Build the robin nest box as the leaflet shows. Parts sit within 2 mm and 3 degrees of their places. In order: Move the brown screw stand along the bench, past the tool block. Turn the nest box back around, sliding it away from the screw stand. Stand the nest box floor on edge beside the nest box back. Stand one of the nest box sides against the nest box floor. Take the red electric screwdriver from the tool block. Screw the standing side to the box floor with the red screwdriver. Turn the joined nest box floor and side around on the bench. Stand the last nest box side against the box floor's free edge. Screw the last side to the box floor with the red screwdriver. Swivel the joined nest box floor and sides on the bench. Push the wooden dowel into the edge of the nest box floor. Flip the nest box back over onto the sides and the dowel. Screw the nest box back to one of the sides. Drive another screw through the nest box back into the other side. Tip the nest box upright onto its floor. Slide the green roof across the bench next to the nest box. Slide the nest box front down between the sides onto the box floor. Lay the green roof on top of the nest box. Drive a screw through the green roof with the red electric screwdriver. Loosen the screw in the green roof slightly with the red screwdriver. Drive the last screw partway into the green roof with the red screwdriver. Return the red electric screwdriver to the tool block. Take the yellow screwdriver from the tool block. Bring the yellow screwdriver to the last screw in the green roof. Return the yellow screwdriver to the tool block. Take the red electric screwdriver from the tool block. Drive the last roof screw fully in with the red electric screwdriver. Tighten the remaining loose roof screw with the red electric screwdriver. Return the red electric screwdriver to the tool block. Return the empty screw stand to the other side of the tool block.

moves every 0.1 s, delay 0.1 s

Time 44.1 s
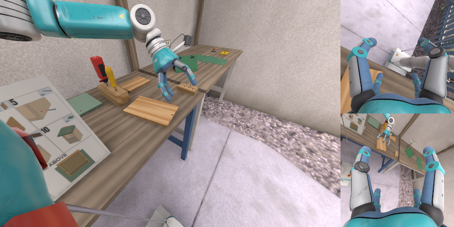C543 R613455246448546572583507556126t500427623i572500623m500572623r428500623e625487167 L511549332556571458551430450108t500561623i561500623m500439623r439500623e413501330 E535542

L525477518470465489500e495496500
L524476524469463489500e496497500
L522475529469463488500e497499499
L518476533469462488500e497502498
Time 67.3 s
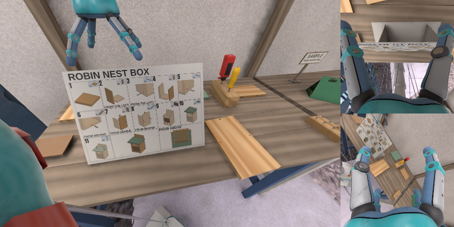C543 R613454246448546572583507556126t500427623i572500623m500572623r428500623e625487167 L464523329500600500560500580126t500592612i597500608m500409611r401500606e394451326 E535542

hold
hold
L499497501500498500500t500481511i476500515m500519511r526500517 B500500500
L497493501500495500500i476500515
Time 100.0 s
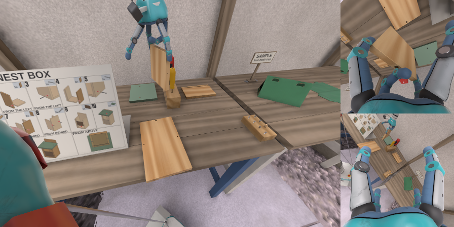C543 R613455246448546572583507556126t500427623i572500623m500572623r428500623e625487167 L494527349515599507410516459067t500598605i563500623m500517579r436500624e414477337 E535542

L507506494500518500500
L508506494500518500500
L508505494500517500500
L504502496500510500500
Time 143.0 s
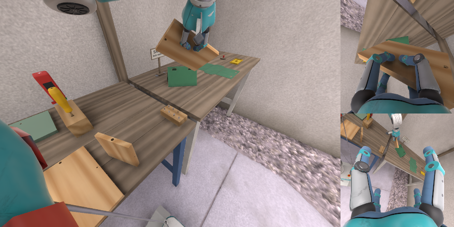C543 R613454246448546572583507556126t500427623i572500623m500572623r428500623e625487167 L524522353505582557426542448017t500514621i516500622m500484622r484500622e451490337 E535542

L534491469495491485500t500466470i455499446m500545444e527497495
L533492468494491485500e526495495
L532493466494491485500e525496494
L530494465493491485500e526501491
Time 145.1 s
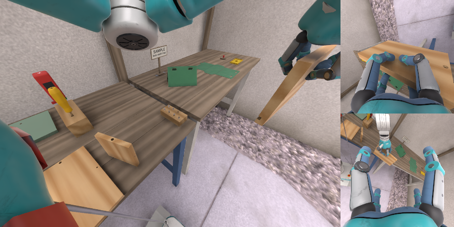C543 R613454246448546572583507556126t500427623i572500623m500572623r428500623e625487168 L563521300542585533492539408017t500514621i516500622m500484622r484500622e482503316 E535542

R498498499 B490500539
L498498499 B487501549
L498498500 B485503559
R500499500 B483504569
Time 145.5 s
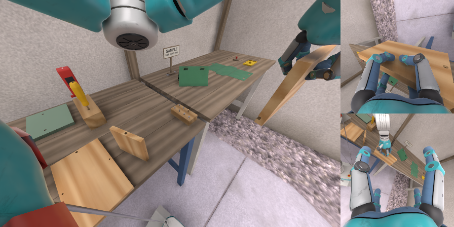C543 R613454246448546572583507556126t500427623i572500623m500572623r428500623e626487170 L563521300542585533492540408017t500514621i516500622m500484622r484500622e481503316 E535542

R500499501 L500498500500499500500t500467472i455499446m500545443r545499442 B482505580
R499499501 L499498500 B481506588
B481508593
B482510597
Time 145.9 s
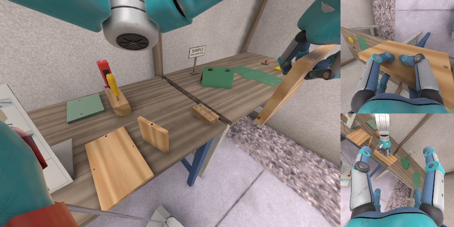C543 R613454246448546572583507556126t500427623i572500623m500572623r428500623e626487170 L563521301541585533493539408017t500514621i516500622m500484622r484500622e480503315 E535542

B483511597
Li455499446r545499441 B485513592
Li455499446r545499441 B489515583
Li455499446m500544442r545499441 B492516570
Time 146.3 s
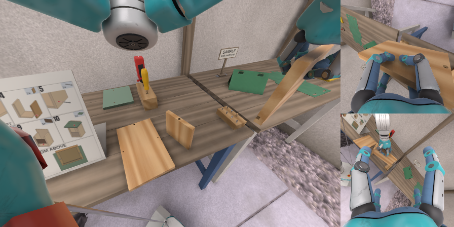C543 R613454246448546572583507556126t500427623i572500623m500572623r428500623e627487171 L563521301541585533493540408017t500514621i516500622m500484622r484500622e480503316 E535542

Li455499446r545499441 B494518553
R500499499 Lt500467473i455499446r545499441 B497519535
L501498498i455499446r545499441
R500499498 Li455499446r545499441
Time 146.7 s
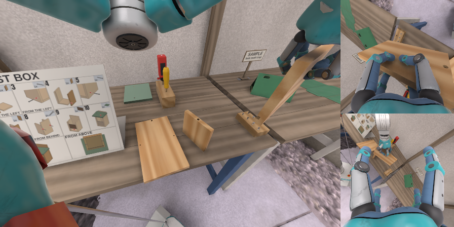C543 R613454246448546572583507556126t500427623i572500623m500572623r428500623e625487168 L563521301541585533493539408017t500514621i516500622m500484622r484500622e483503317 E535542

L500498499500501500500i455499446r545499441
L499497497i455499446r545499441
Li455499446r545499441
Li455499446r545499441
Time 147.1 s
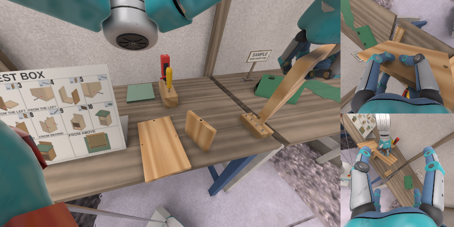C543 R613454246448546572583507556126t500427623i572500623m500572623r428500623e625487167 L563521300542585533492539408017t500514621i516500622m500484622r484500622e483503316 E535542

L500499500i455499446r545499441
Li455499446r545499441
Li455499446r545499441
Li455499446r545499441
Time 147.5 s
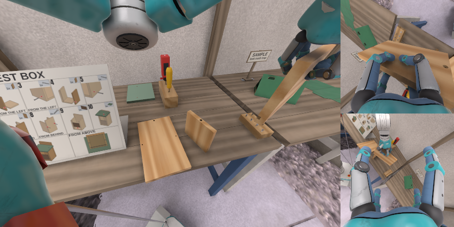C543 R613454246448546572583507556126t500427623i572500623m500572623r428500623e625487167 L563521300542585533492539408017t500514621i516500622m500484622r484500622e483503316 E535542

Li455499446r545499441 B500500500 E491501
Li455499446r545499441 E467504
Li455499446m500544441r545499441 E436509
Li455499446r545499441 E409512
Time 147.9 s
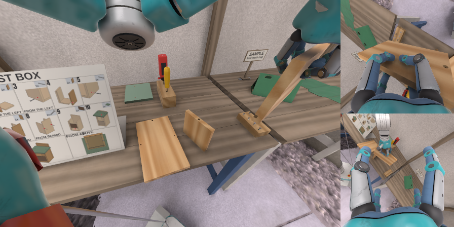C543 R611454254443546568579507561126t500427623i572500623m500572623r428500623e629487177 L558521305539585536499539408017t500514621i516500622m500484622r484500622e477502315 E531543

Lt500468473i455499446r545499440 E400514
Li455499446r545499440 E413512
Li455499446r545499441 E443508
Lt500468474i455499446r545499441
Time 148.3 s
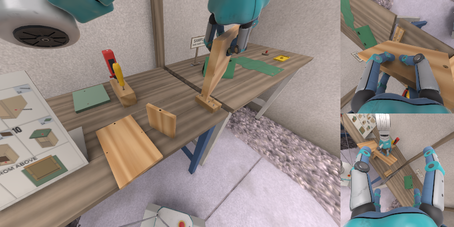C546 R593453295421546541549507587126t500427623i572500623m500572623r428500623e639486231 L525520322523585548534539414017t500514621i516500622m500484622r484500622e446501300 E509546

Li455499446r545499441
Li455499446r545499441
Li455498446r545499440
Li455498446r545499440
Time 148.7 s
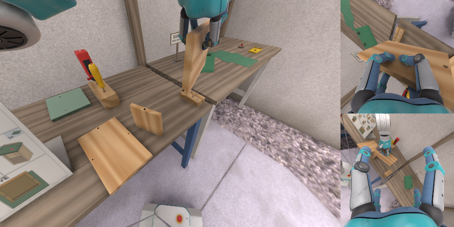C547 R589452301419546536544507590126t500427623i572500623m500572623r428500623e639485240 L519520324519585549539539417017t500514621i516500622m500484622r484500622e441501297 E505546

Li455498446r545499440
L500499499i455498446r545499440
L499504499i455498446r545499440
L498510499i455498446r545499440
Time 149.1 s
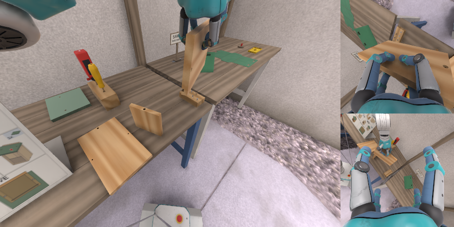C547 R589452301419546536544507590126t500427623i572500623m500572623r428500623e639485240 L519520324519585549539539417017t500514621i516500622m500484622r484500622e441502297 E505546

L496520500i455498446r545499440
L495529500i455498446r545499440
L494539501i455498446m500544440r545499440
L493545501i455498446r545499440
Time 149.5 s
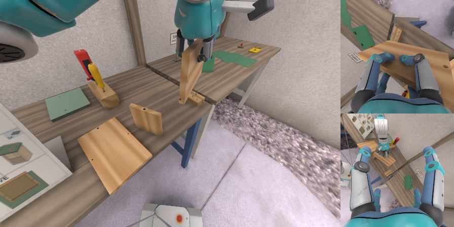C547 R589452301419546536544507590126t500427623i572500623m500572623r428500623e639485240 L517531324519585549539539417017t500514621i516500622m500484622r484500622e437508294 E505546

L493548501501500500500i455498446r545499440e487520488
L492548501i455498446r545499440e488517489
L491545501t500468475i455498446r545499440e489516488
L490541501i455498446r545499440e491515488
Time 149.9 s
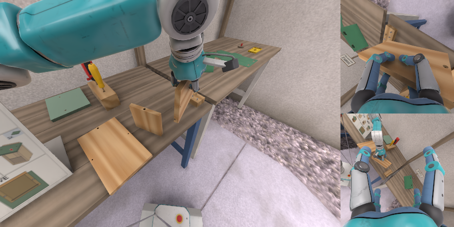C547 R589452301419546536544507590126t500427623i572500623m500572623r428500623e639485240 L514552325519584550539540417017t500514621i516500622m500484622r484500622e432516289 E505546

L489534503i455498446r545499440e491512491
L488528504i455498446r545499440
L489520504i455498446r545499440
L490514503i455498446r545499440
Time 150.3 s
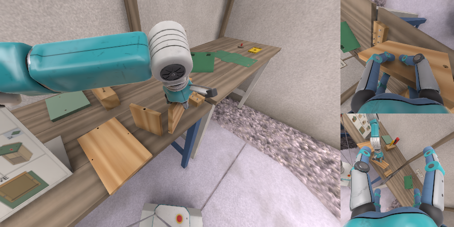C547 R589452301419546536544507590126t500427623i572500623m500572623r428500623e639485240 L509567327519584550539540417017t500514621i516500622m500484622r484500622e428521285 E505546

L492508502i455498446r545499440
L495504501i455498446r545499440
L498501500i455498446r545499440
Li455498446r545499440
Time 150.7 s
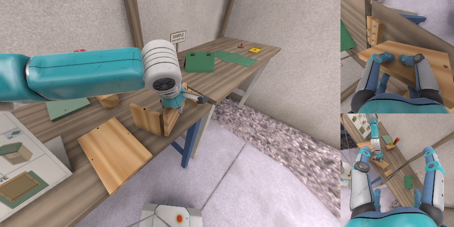C547 R589452301419546536544507590126t500427623i572500623m500572623r428500623e639485240 L507571328519584550539540417017t500514621i516500622m500484622r484500622e426522284 E505546

Li455498446r545499440
Li455498446r545499440
Li455498446r545499440
L499499499i455498446m500544439r545499439
L498500500i455498446r545499439
L497501500i455498446r545499439
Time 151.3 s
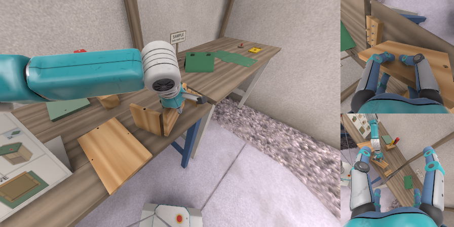C547 R589452301419546536544507590126t500427623i572500623m500572623r428500623e639485240 L506571328520584550539540417017t500514621i516500622m500484622r484500622e425522284 E505546

L496502500500500501500i455498446r545499439
L496503500i455498446r545499439
L496503499i455498446r545499439
L497501499i455498446r545499439
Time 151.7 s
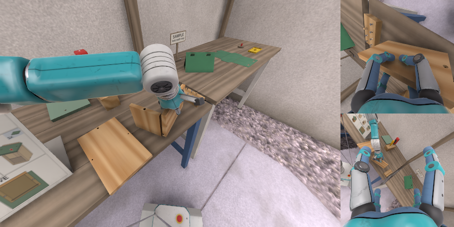C547 R589452301419546536544507590126t500427623i572500623m500572623r428500623e639485240 L505573328519585550539540417017t500514621i516500622m500484622r484500622e425522284 E505546

L499500499i455498446r545499439
Li455498446r545499439
L500499499t500469475i455498446r545499439
Li455498446r545499439
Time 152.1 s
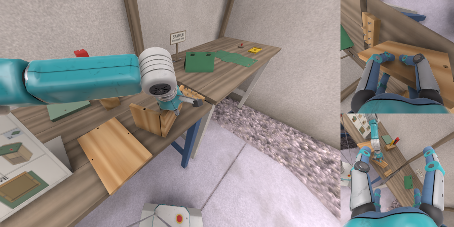C547 R589452301419546536544507590126t500427623i572500623m500572623r428500623e639485240 L504573328519585550539540417017t500514621i516500622m500484622r484500622e424522283 E505546

Li455498446r545499439
Li455498446r545499439
L500500499t500469476i455498446r545499439
L500502499i455498446r545499439
L500503499i455498446r545499439
L500503499i455498446r545499439
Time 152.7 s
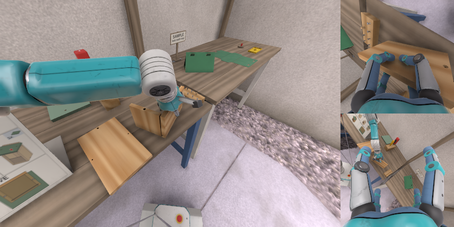C547 R589452301419546536544507590126t500427623i572500623m500572623r428500623e639485240 L504575328519585550539540417017t500514621i516500622m500484622r484500622e425523283 E505546

L500498499i455498446r545499439
Li455498446r545499439
Li455498446r545499439
Li455498446r545499439
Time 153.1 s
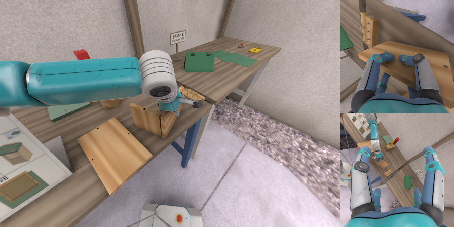C547 R589452301419546536544507590126t500427623i572500623m500572623r428500623e639485240 L504575328519585550539540417017t500514621i516500622m500484622r484500622e425523283 E505546

Li455498446r545499439
Li455498446r545499439
Li455498446r545499439
Li455498446r545499439
L499498499i455498446r545499439
L499498500500501500500i455498446r545499439
L498498500i455498446m500544438r545499439
L498498500i455498446r545499439
L498498500i455498446r545499438
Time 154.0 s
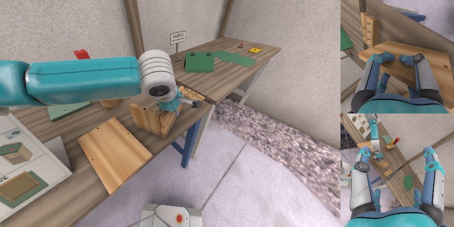C547 R589452301419546536544507590126t500427623i572500623m500572623r428500623e639485240 L504575329519585550538540417017t500514621i516500622m500484622r484500622e424523283 E505546

Li455498446r545499438
Li455498446m500544439r545499438
Li455498446r545499439
Li455498446r545499439
Lt500469477i455498446r545499439
L500499499i455498446r545499439
Lt500472480i457499452m500544446r544499445
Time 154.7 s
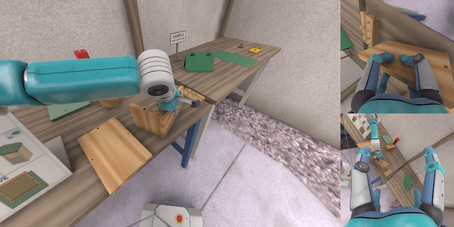C547 R589452301419546536544507590126t500427623i572500623m500572623r428500623e639485240 L504575329519585550538540417017t500514622i516500622m500484622r484500622e424523283 E505546

Lt500486493i474498484m500528481r528498481
Lt500501500i500500501m500499500r500500501
Lt500502500i502500500m500498500r498500500
Lt500502499i503500500m500497500r497500500
Lt500503499i504500499m500497499r497500499
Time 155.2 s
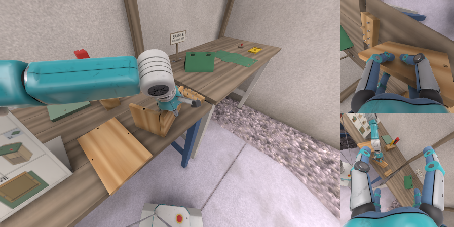C547 R589452301419546536544507590126t500427623i572500623m500572623r428500623e639485240 L504574329519585550538540417022t500517622i518500623m500482623r482500623e424523283 E505546

Lt500510500i510500500m500490500r490500499
Lt500518500i517500500m500483500r482500499
Lt500514501i513500501m500486501r486500500
Lm500492501r492500501
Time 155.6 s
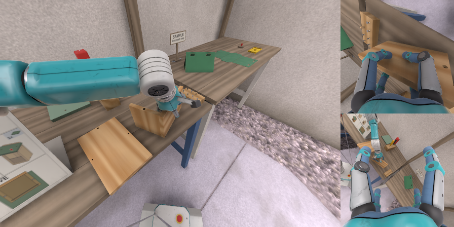C547 R589452301419546536544507590126t500427623i572500623m500572623r428500623e639485240 L504575329519585550538540417040t500527622i526500622m500473622r473500622e424523283 E505546

Lt500501501
hold
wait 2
L499495498
L498490495
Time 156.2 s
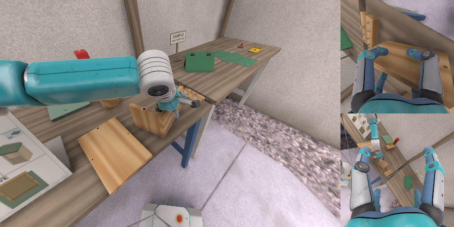C547 R589452301419546536544507590126t500427623i572500623m500572623r428500623e639485240 L504575329519585550538540417055t500534623i534500623m500465623r465500623e424523283 E505546

L497484491
L496480488
L495479487
L496480488
